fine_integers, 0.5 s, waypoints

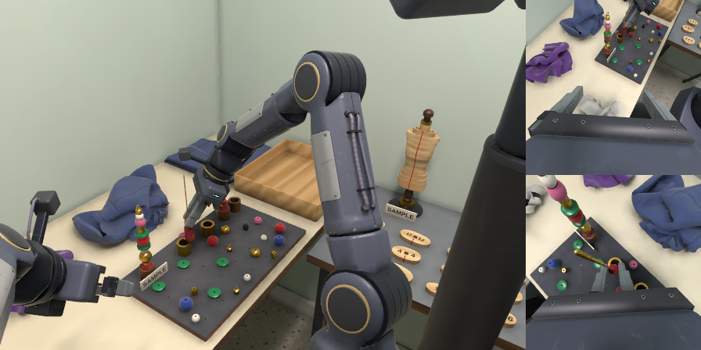R 498 -384 896, 39 33 -86, 64 -77 -1, 18. L 441 -31 1028, 18 -63 -76, -96 -27 0, 110. Camera 35 284 1489, 33 -80 -51, -91 -40 3
49809,-38433,89561,-26929,-9728,-7367,1847,44147,-3138,102767,20778,-15697,7715,11000

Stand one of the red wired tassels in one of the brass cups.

50925,-37400,88827,-26835,-9728,-7678,1074,44176,-3142,102754,20780,-15698,7710,11000
